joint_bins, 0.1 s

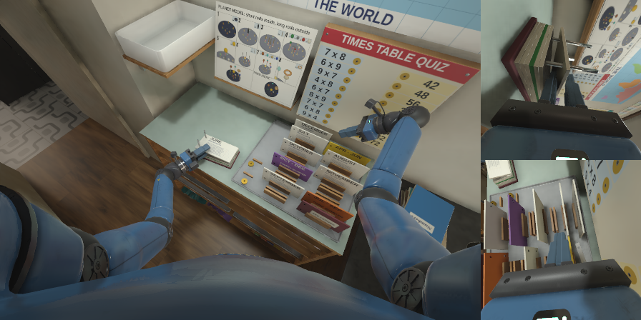R joints 29 38 69 41 -104 100, 642 -366 196, 30 57 -77, 88 -47 0, 0. L joints 21 14 52 -79 68 -26, 608 203 67, 71 -70 1, -1 0 100, 20. Torso joints 710. Base. Camera 99 6 821, 52 4 -85, 8 -100 0

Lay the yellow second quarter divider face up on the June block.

128 129 125 128 130 127 65 127 123 134 128 126 129 53 128 128 128 128
